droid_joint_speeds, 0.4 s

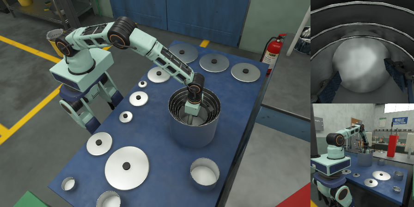R joints -1 64 11 68 -14 50 8, 649 75 67, 0 0 -100, 12 -99 0, 94. Torso joints 408. Base. Camera 866 -507 971, -39 51 -77, 85 51 -9

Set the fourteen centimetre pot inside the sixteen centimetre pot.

[-0.01, 0.04, -0.01, -0.02, -0.01, -0.03, 0.01, 0.28, -0.001, 0.000, 0.000, 0.000]
